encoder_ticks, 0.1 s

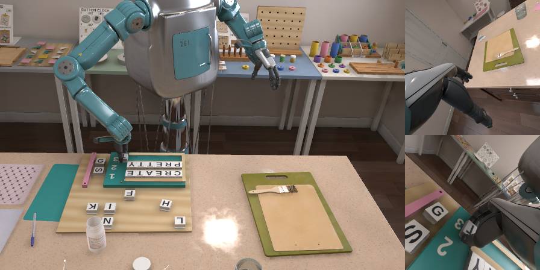R joints -15 59 -19 97 82 -86 -133, 151 -392 42, 0 0 -100, -79 62 0, 33, tips 15 22 125, 21 70 125, 4 71 125. L joints 24 31 -31 141 20 -111 46, 368 180 290, 0 0 -100, -100 0 0, 96, tips 15 12 123, 21 -106 124, 4 -106 125. Torso joints 552. Base. Camera 1262 -1027 960, -60 59 -54, 67 74 5
1879,2725,1834,3152,2978,1065,539,33,15,22,125,21,70,125,4,71,125,2324,2400,1701,3648,2270,786,2573,96,15,12,123,21,-106,124,4,-106,125,552,0,0,2048

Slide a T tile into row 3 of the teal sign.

1883,2721,1831,3152,2974,1065,542,18,15,25,124,21,68,125,4,69,125,2324,2400,1701,3648,2270,786,2573,96,15,12,123,21,-106,124,4,-106,125,552,0,0,2048
